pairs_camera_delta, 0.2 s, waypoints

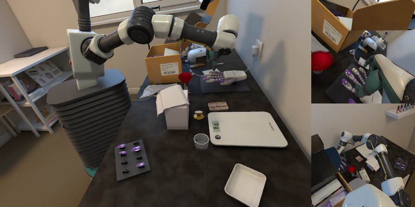R 272 -191 806, 15 76 63, -6 -63 77, 42, tips 15 7 120, 15 85 119, 6 43 74, -9 40 66, -21 39 59. Base. Camera 1195, -16 -82 -55

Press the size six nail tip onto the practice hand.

position x=+21 y=-20 z=+45 rotation rx=+1.2 ry=+3.6 rz=+2.4 grip=-6 thumb thumb_x=+0 thumb_y=+6 thumb_z=+0 index index_x=+0 index_y=-4 index_z=+2 middle middle_x=+0 middle_y=+0 middle_z=-3 ring ring_x=-1 ring_y=+0 ring_z=-3 little little_x=+0 little_y=+1 little_z=-2 | base forward=+0 left=+0 turn_left=+0.0
